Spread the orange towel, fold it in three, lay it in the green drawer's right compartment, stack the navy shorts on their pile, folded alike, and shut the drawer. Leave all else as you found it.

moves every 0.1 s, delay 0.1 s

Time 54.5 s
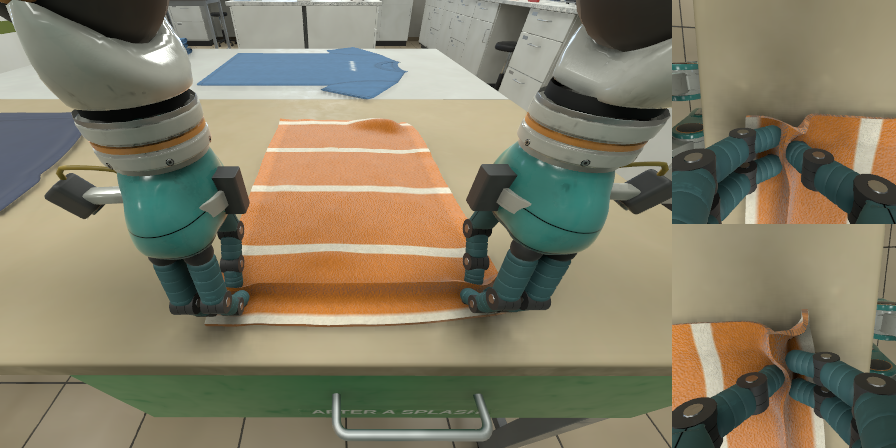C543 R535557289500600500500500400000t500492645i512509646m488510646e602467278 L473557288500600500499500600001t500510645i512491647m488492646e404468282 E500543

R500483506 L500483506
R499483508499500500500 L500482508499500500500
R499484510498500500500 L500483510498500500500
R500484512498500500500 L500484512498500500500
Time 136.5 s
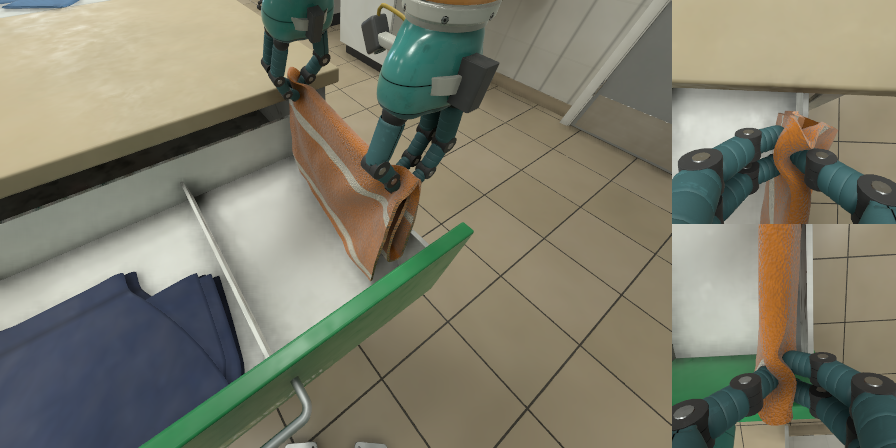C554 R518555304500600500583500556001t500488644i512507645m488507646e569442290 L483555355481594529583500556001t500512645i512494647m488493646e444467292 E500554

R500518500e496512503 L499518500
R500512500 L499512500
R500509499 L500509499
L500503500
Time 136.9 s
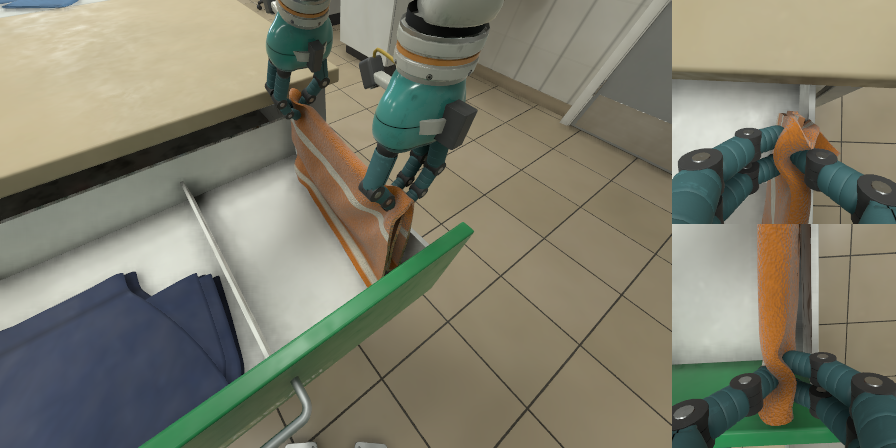C554 R518562303500600500583500556001t500488644i512507645m488507646e567448292 L483562355481594529583500556001t500512645i512494647m488493646e446473291 E500554

R500501500
hold
hold
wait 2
R500498500 L500499501
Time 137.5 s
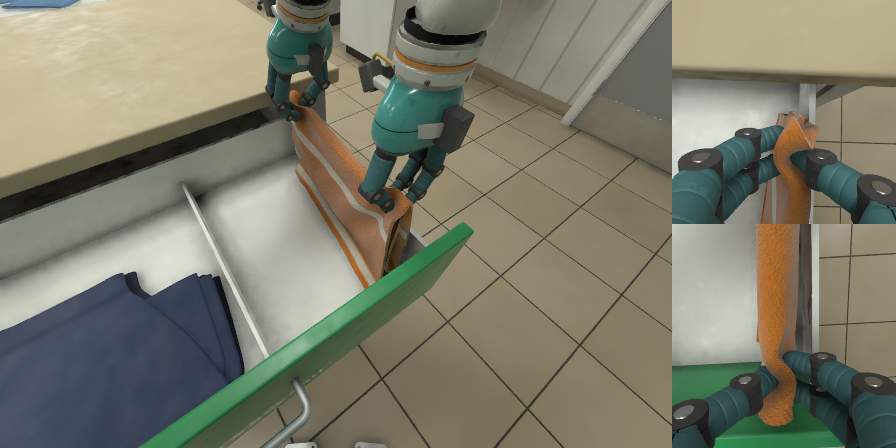C554 R518562304500600500583500556001t500488644i512507645m488507646e566449292 L483562355481594529583499556001t500512645i512494647m488493646e446473291 E500554

R500497500 L500497501
R501494501 L501494501
R501492501 L501492502
R501492502 L501492502
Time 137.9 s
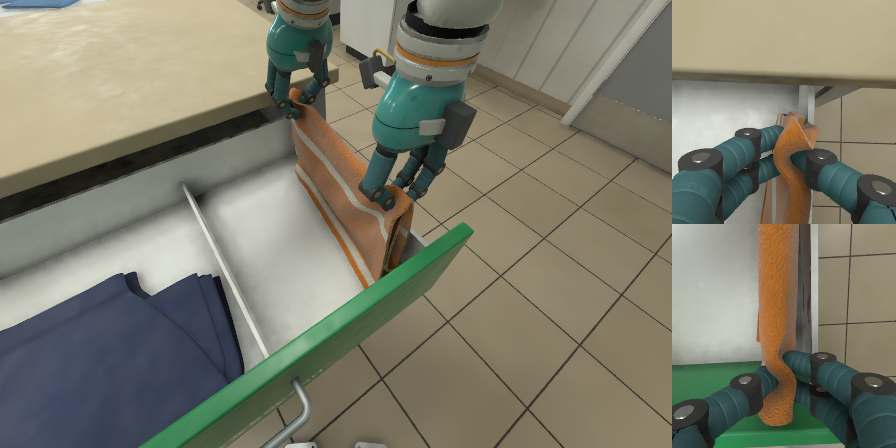C554 R518561304500600500583500556001t500488644i512507645m488507646e567448292 L483561355481594529583500556001t500512645i512494647m488493646e446473291 E500554

R501493502 L501492501
R501494501 L501494501
R500495500 L500495501
R500498500
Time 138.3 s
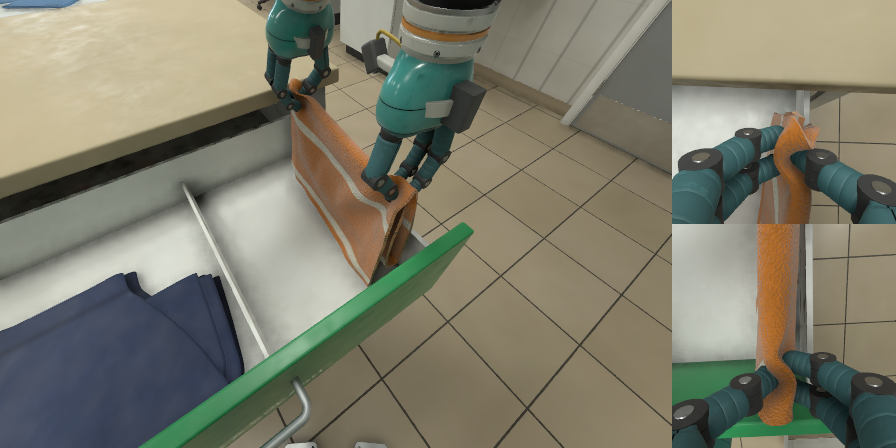C554 R518558304500600500583500556001t500488644i512507645m488507646e568446291 L483558356481594529583499556001t500512645i512494647m488493646e446471292 E500554

hold
hold
hold
hold
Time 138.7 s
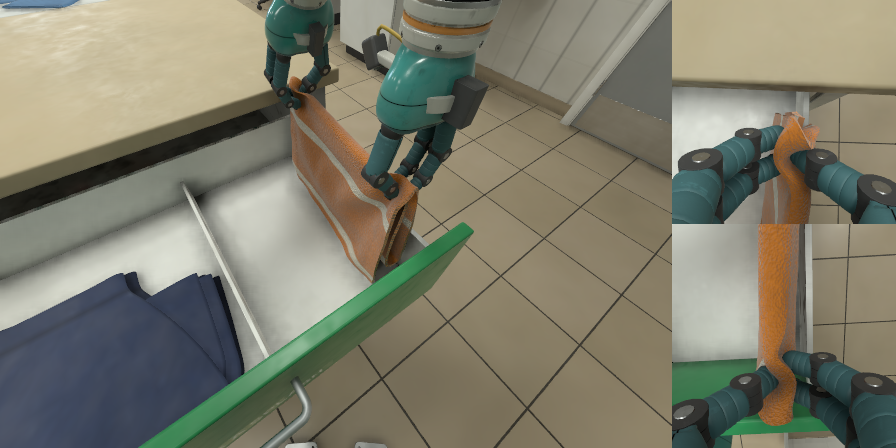C554 R518557304500600500583500556001t500488644i512507645m488507646e568445291 L483557356481594529583499556001t500512645i512494647m488493646e445470292 E500554

hold
hold
hold
hold
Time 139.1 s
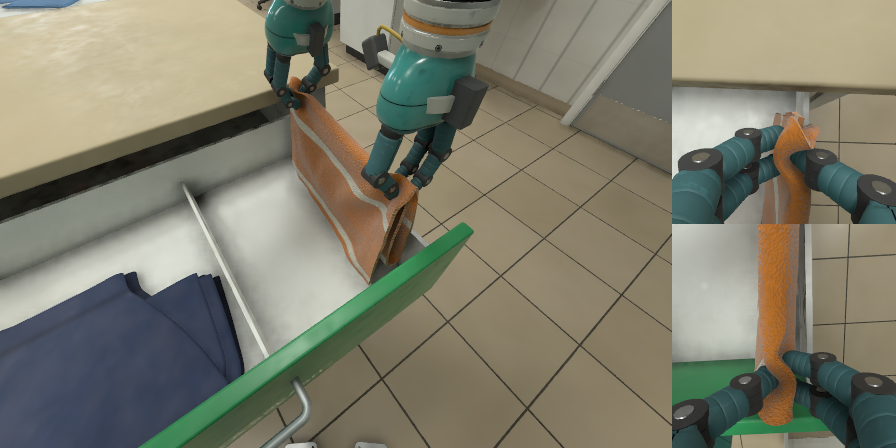C554 R518557305500600500583500556001t500488644i512507645m488507646e568445291 L483557356481594529583499556001t500512645i512494647m488493646e445470292 E500554

hold
hold
hold
hold
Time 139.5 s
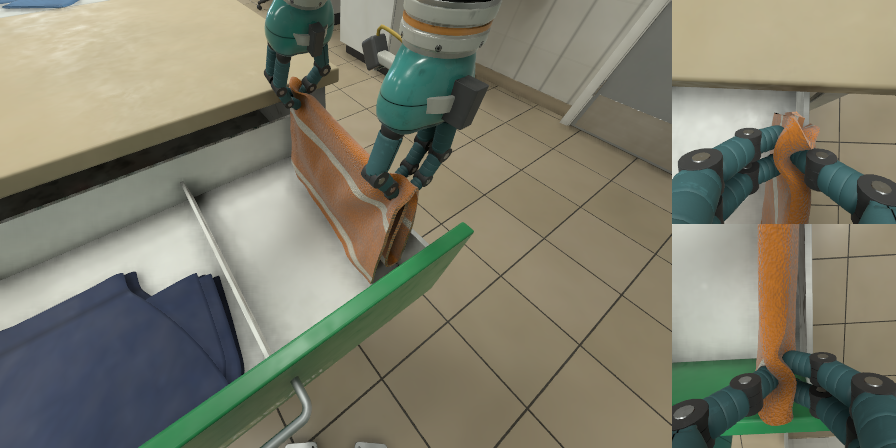C554 R518557305500600500583500556001t500488644i512507645m488507646e568445291 L483557356481594529583499556001t500512645i512494647m488493646e445470292 E500554

hold
hold
R499501500 L499501500
R498502499 L498502499
R496504498 L495504498
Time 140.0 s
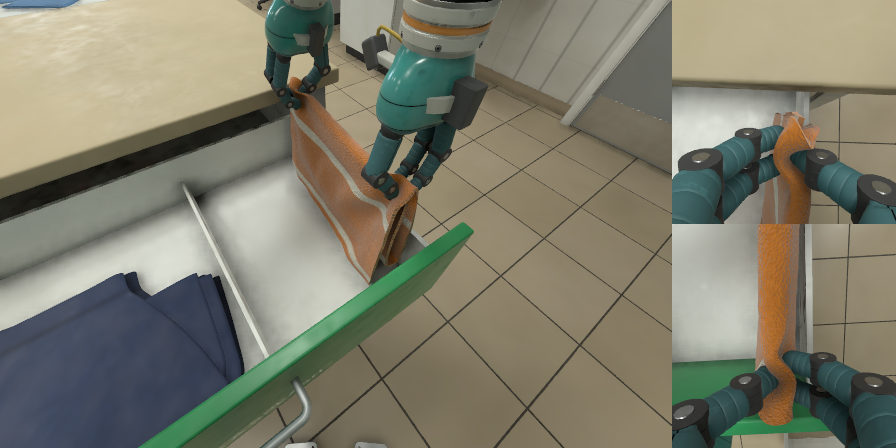C554 R518557305500600500583500556001t500488644i512507645m488507646e568445291 L483557356481594529583499556001t500512645i512494647m488493646e445470292 E500554

R494505497 L493505497
R491506495 L491506496
R489506494 L490506495
R489506494 L489506494
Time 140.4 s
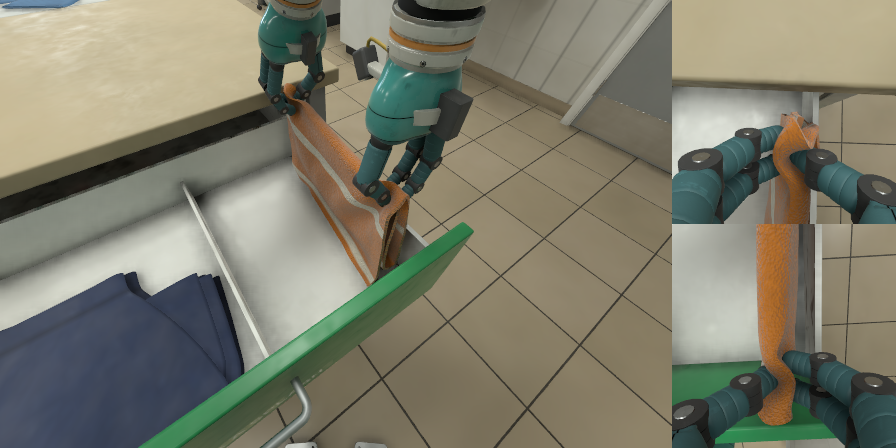C554 R515559303500600500583500556001t500488644i512507645m488507646e566447292 L480560354481594529583500556001t500512645i512494647m488493646e442471292 E500554

R489506494 L489506494499500500500
R491508495 L492508495
R493510497e490506501 L494511497
R495512498e491507501 L495513498
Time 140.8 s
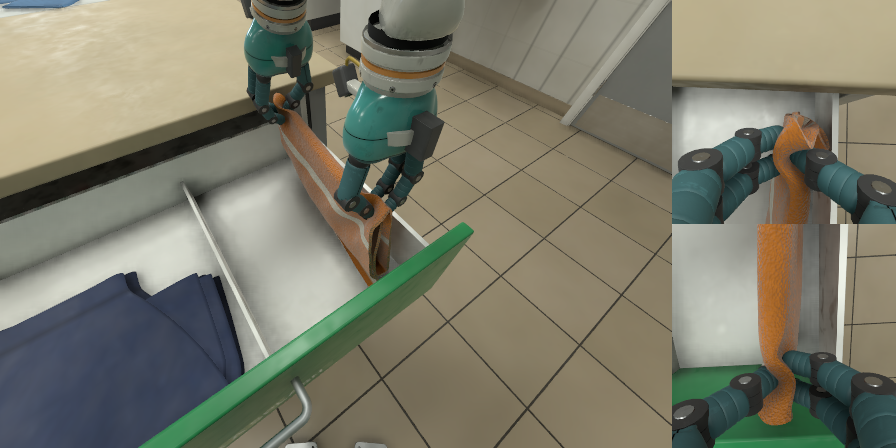C554 R511563301500600500583500556001t500488644i512507645m488507646e561450292 L476562352481594528583500556001t500512645i512494647m488493646e438471292 E500554

R495512499e493509501 L495512499
R494512498e493510501 L494512498
R492511497e491509500 L492511496
R491511495 L491511495
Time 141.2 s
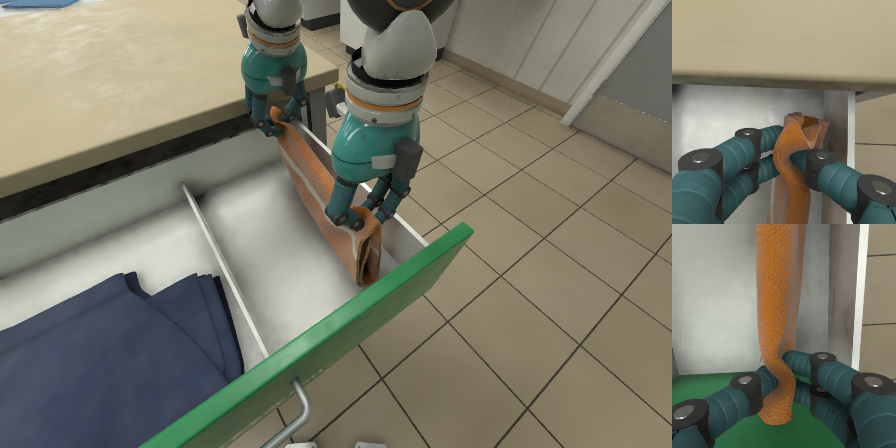C554 R508568300500600500583500556001t500488644i512507645m488507646e557454293 L474568351481594528583500556001t500512645i512494647m488493646e437474291 E500554

R491511495 L491510496
R492511495 L492511495
R492510496 L492510495
R492510496 L492510496499500500500
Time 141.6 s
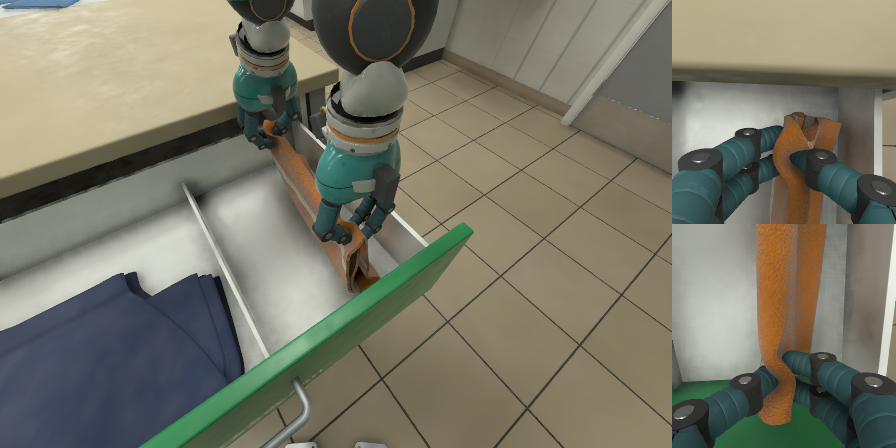C554 R505573298500600500583500556001t500488644i512507645m488507646e553458293 L470573349481594528583500556001t500512645i512494647m488493646e435476291 E500554

R493510495 L492510496
R494508496 L494508496
R495506497 L495507497500501499500
R496505497 L496505498
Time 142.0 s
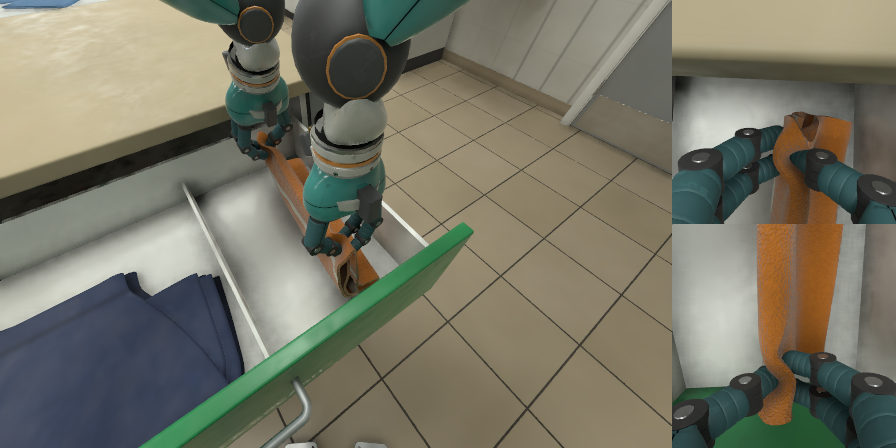C554 R502577296500600500583500556001t500488644i512507645m488507646e550462292 L467577347481594527583500557001t500512645i512494647m488493646e433478290 E500554

R497504498 L497503498
L499501499
hold
hold
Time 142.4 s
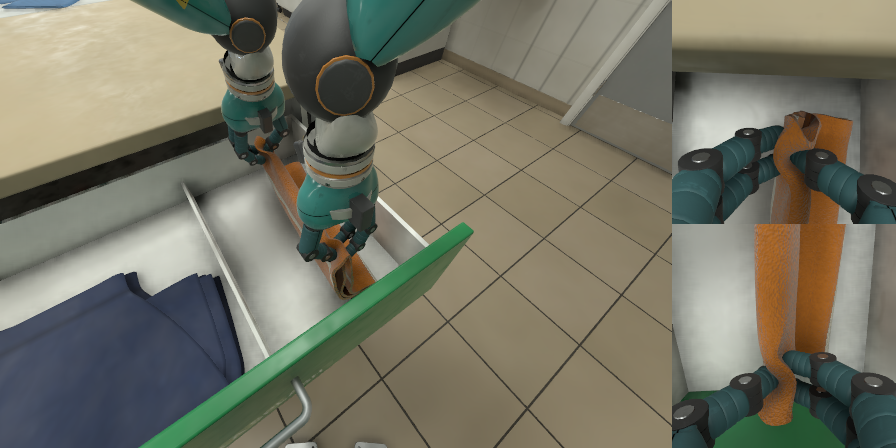C554 R500579295500600500583500556001t500488644i512507645m488507646e549464292 L466579347482594527583500556001t500512645i512494647m488493646e431479290 E500554

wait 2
R499501499 L499501500
R498503498 L497503499
R496505497 L495506497499500500500
R494507496 L494507496
R492509495 L492509495
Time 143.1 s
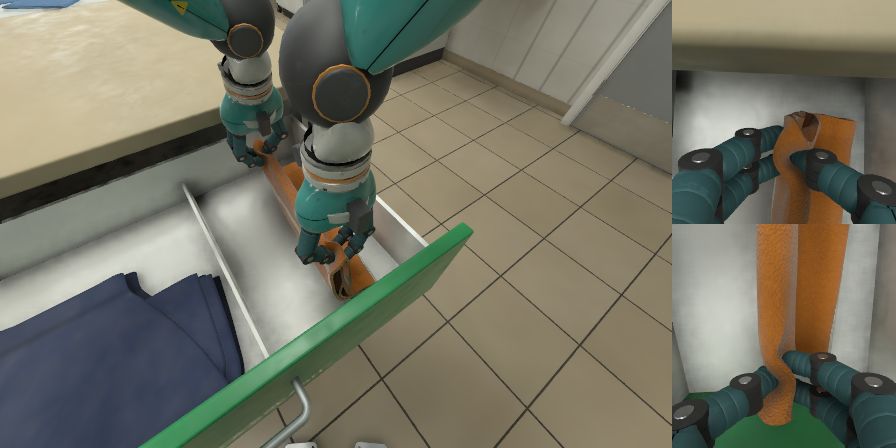C554 R499580295500600500583500557001t500488644i512507645m488507646e548465292 L464580346482595527583500556001t500512645i512494647m488493646e430480289 E500554

R491511494 L491511494
R490512494e488510497 L490513494
R490512494e488509497 L491512494499500499500
R490513493e489511496 L490512493
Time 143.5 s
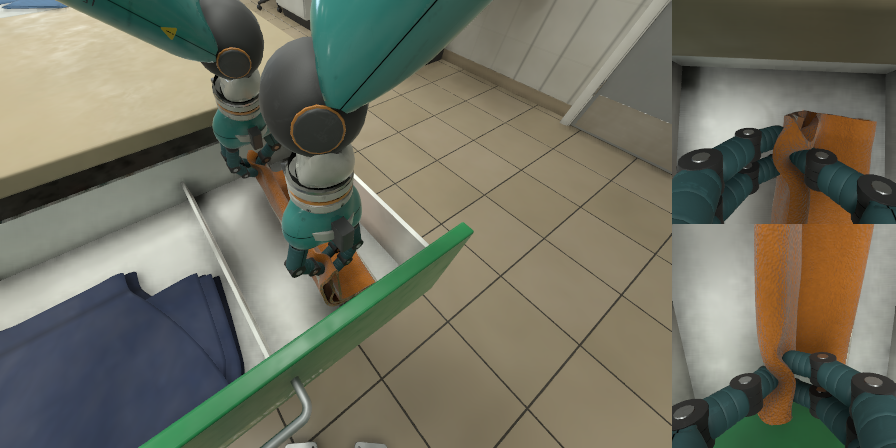C554 R495585292500600500582500557001t500488644i512507645m488507646e542470291 L460585343482595526583500556001t500512645i512494647m488493646e427482288 E500554

R491513493e491512496 L490512493499500499500
R491512494e491511496 L491512494499500499500
R491512493 L491512494498500499500
R491512494 L490513493497500499500
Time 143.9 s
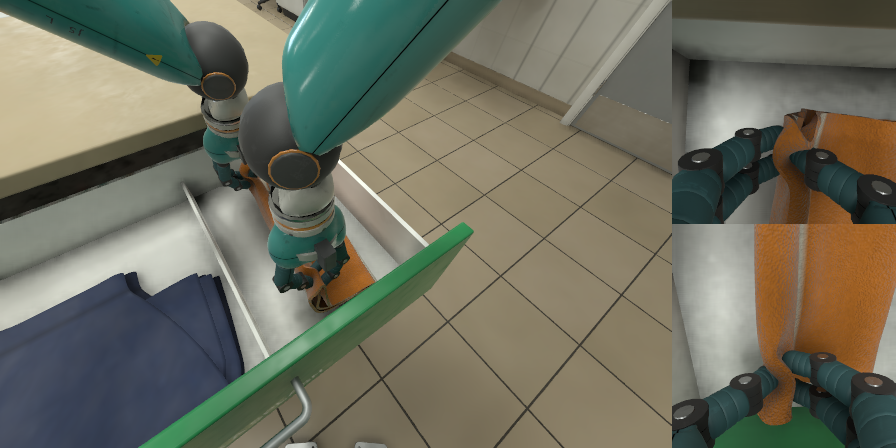C554 R491590289500600500583500556001t500488644i512507645m488507646e539474289 L457590341483595525583500556001t500512645i512494647m488493646e425484287 E500554

R491512495 L488514495497500498500
R491512496 L487516496
R492512496 L487516497495500497500
R494510497 L490512499494500496500
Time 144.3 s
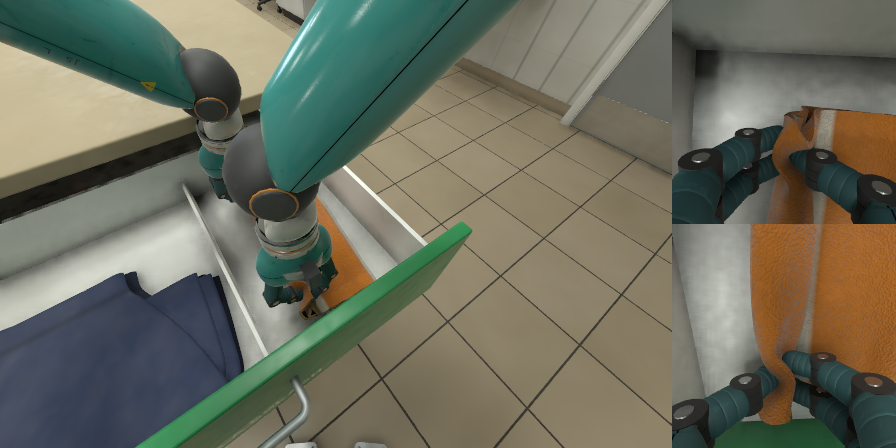C554 R487595287500600500582500557001t500488644i512507645m488507646e535480287 L453595338483595525583500556001t500512645i512494647m488493646e423487286 E500554

R495509498 L489509500494500496500
R496507500 L490509500
R497504500 L490507501494499496500
R499503500
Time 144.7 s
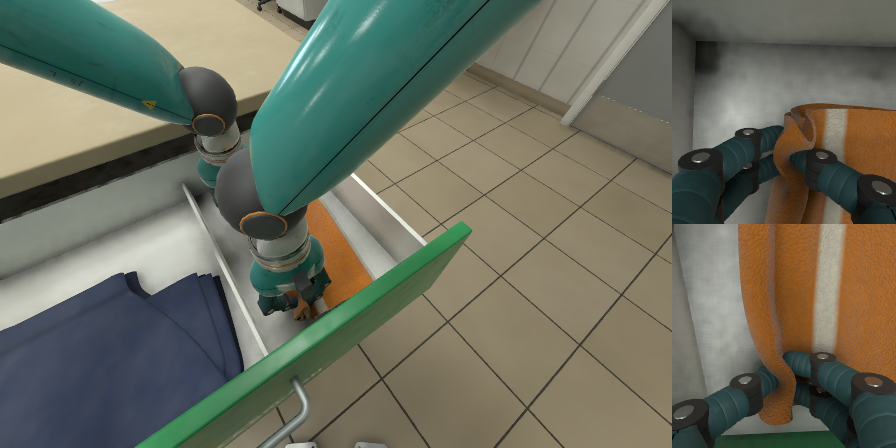C554 R485599286500600500583500556001t500488644i512507645m488507646e533484286 L452598337483596524583500555001t500512645i512494647m488493646e423490286 E500554

hold
R499501501 L493503502
hold
hold
R499501500 L493503502494499495500
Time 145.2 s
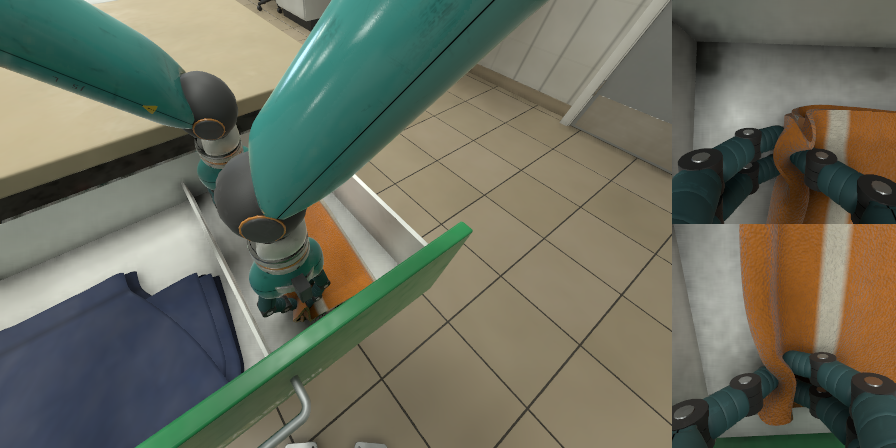C554 R485599286500600500582500557001t500488644i512507645m488507646e533484286 L452599337483595525583500555001t500512645i512494647m488493646e423490286 E500554

R498501499 L494503501495499496500
R497501498 L495503500497499498500
R496502497 L497502499499499499500e500499500
R496502496 L500502498500499500500e502498501
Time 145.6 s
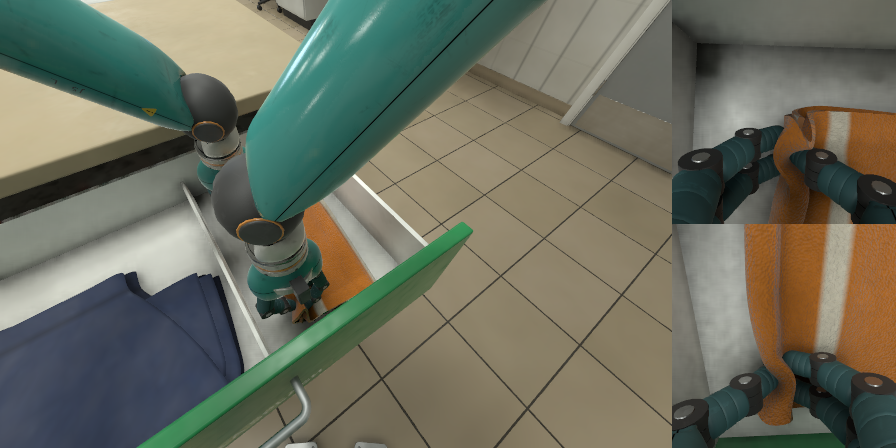C554 R485599285500600500582500557001t500488644i512507645m488507646e533484285 L451599337482595526583500556001t500512645i512494647m488493646e423490285 E500554

R497502495 L503500498502500501500e503498501
R498502495 L504501497502500501500
R499501497 L503500499502500501500
hold
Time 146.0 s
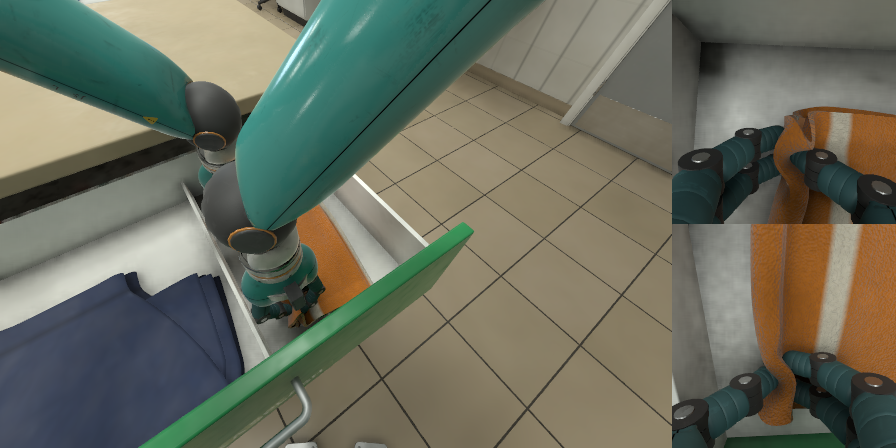C554 R483600283500600500583500556001t500488644i512507645m488507646e532484284 L452599336480594529583500556001t500512645i512494647m488493646e425489286 E500554

hold
hold
R500501499t500518491i500488495m500486493 L500500500t500479489i500516491m500515492
R500500499t500504497i500501499m500500498 L500500499501500500500t500494495i500501496m500501497
R500499499t500488500i500517501m500516500 Lt500512500i500483500m500484500
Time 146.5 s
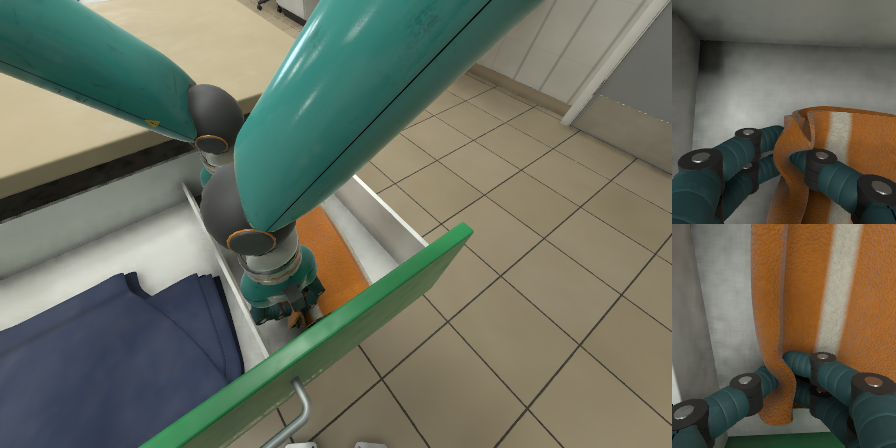C554 R483599283500600500582500557002t500488644i512507645m488507646e532484284 L452599336480593529583500556001t500512645i512494647m488493646e425489286 E500554

Rt500482501i500521501m500521501 L499500499t500519500i500481500m500480500
R501499501t500481501i500522501m500523501 L499499500500500501500t500521501i500478500m500478500
R501498501t500489501i500512501m500518500 L500499500t500512501i500487500m500488501
Rt500496500i500504500m500513499 L501499499501500501500t500503500i500494500m500495500
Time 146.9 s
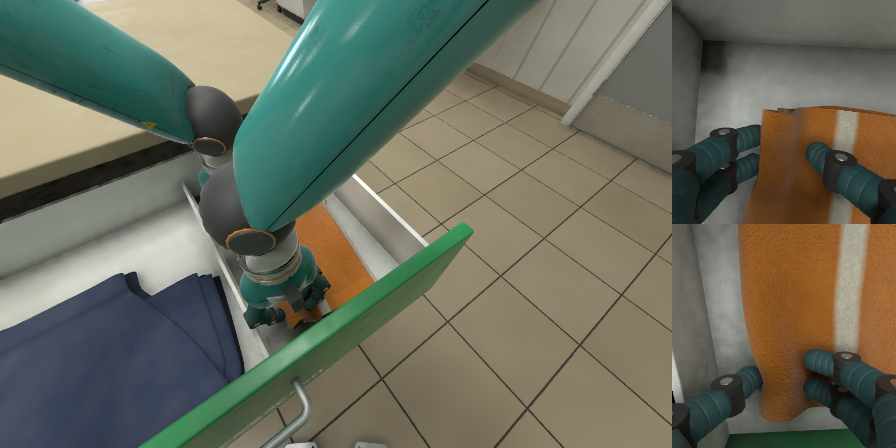C554 R483599283500600500583500556035t500473645i512525646m488525646e532484285 L452599335479593530583500556035t500527645i512476647m488475646e425489286 E500554

R500499500t500501500m500506500 L500500499i500499500
Rt500501500i500499500m500497500 Lt500498500i500502500m500502500
Rm500494501 Lt500494499i500505499m500505499
Lt500491498i500508499m500507499
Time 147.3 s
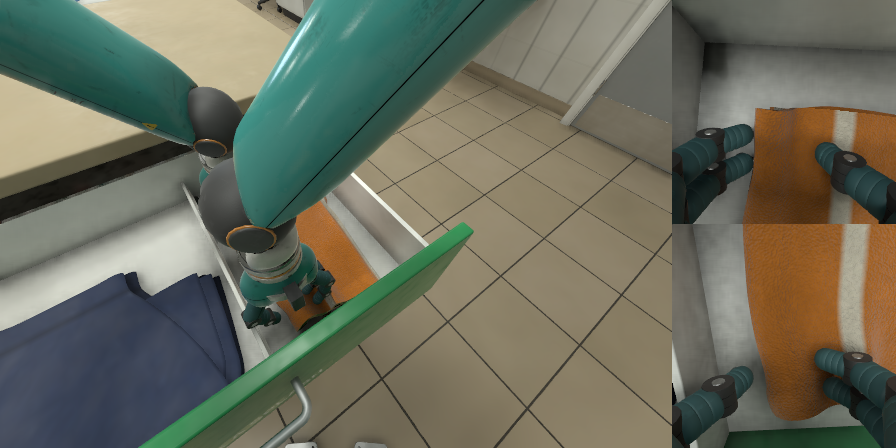C554 R484598283500600500583500556046t500469645i512530646m488535646e532483285 L452599335479593531583500556043t500531645i512470646m488470646e425489286 E500554

Lt500493499i500506499
Lt500497500
R500499500m500499500 L499499499t500507502i500494501m500495501
R498497499 L497497497i500494501
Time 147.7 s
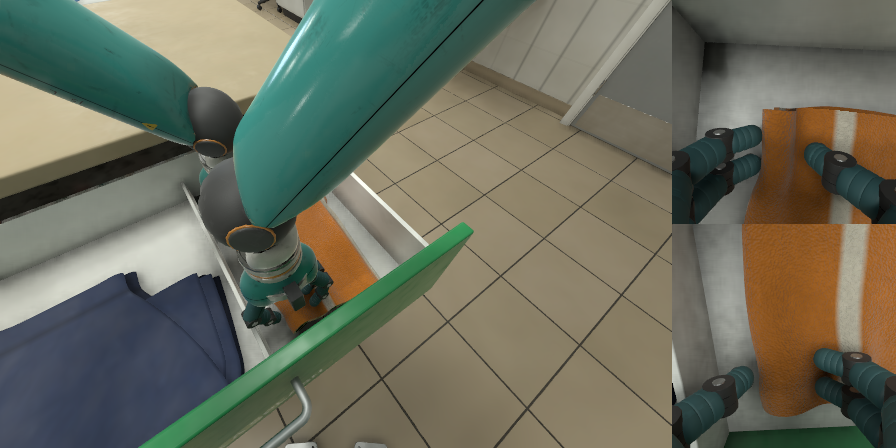C554 R484598283500600500583500556043t500470645i512529646m488530647e532483285 L452599335479593531583500556029t500523644i512477645m488477646e425489286 E500554

R496493498e496492501 L495494496t500506501
R495490497e495489501 L494491494
R495486497 L493486493
R496481499500499500500 L494482492
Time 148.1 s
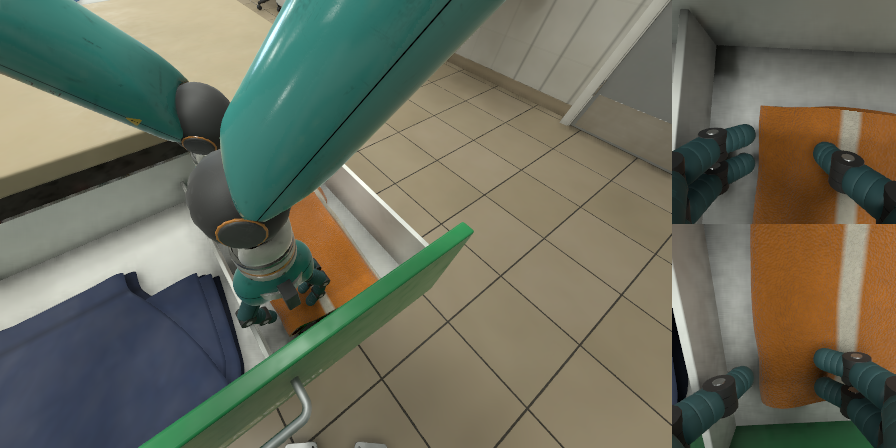C554 R482596282500600500583500556043t500470645i512529646m488529647e531481285 L450596334479593531583500556041t500530646i512472646m488471647e422486286 E500554

R498478501 L496479493
R500477502500498500500 L498476494
R501476503500497500500 L499474494
R501475503500497500500e505478505 L500474494
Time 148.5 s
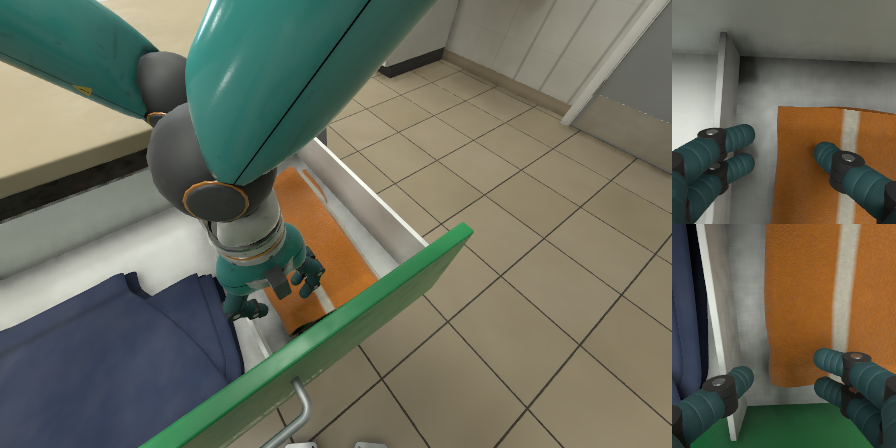C554 R481586282500600500582500558043t500470645i512529646m488529647e532473287 L448587331479593531583500556042t500530646i512471646m488471647e416478287 E500554

R501476503499498500500e505478504 L500474495
R502477504499498500500 L499475495
R503478504500496500500 L499477496500499499500e493479500
R504479503500494500500 L499479496500498498500
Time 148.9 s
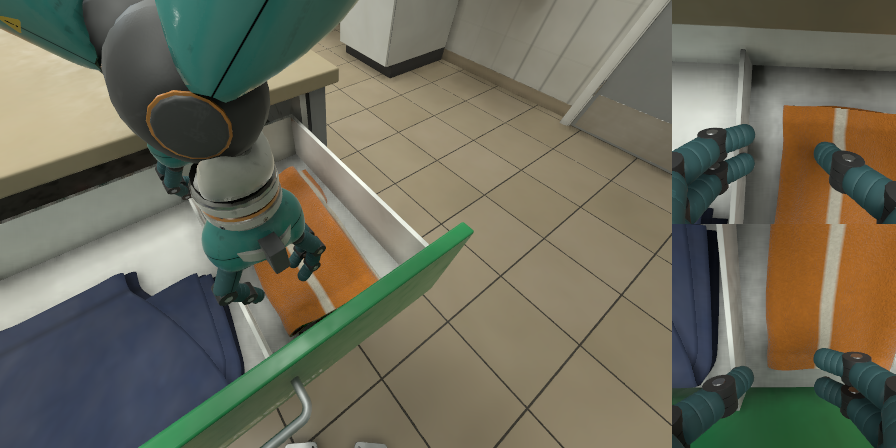C554 R482575284500600500579500562043t500470645i512529646m488529647e535462289 L448575328479593531583500557042t500530646i512471646m488471647e411467287 E500554

R504480503500493500500 L499479496499497498500
R504480505500493500500 L499479496499496499500
R504480505500492500500 L499480497500496499500
R506481505500492500500 L499481496500496498500
